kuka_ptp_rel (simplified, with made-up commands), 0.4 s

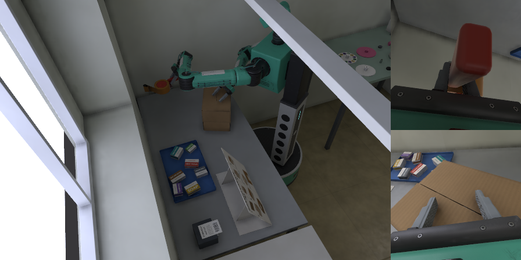R joints 55 -7 -93 114 13 -61 51, 299 322 224, 26 84 -48, 96 -30 0, 70. L joints 94 47 -105 98 53 -101 121, 656 402 257, 25 66 -71, -94 35 0, 22. Torso joints 692. Base. Camera -640 1528 1635, 46 -47 -75, -77 -63 -8

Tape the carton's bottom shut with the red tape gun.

R: PTP_REL {A1 1.11, A2 3.61, A3 1.57, A4 0.75, A5 1.68, A6 1.59, A7 -0.84}
L: PTP_REL {A1 0.04, A2 0.06, A3 0.01, A4 0.08, A5 0.01, A6 -0.02, A7 0.00}
L: GRIP(0.2)
SET_base({forward -21.3, left 9.4, turn_left 1.50})
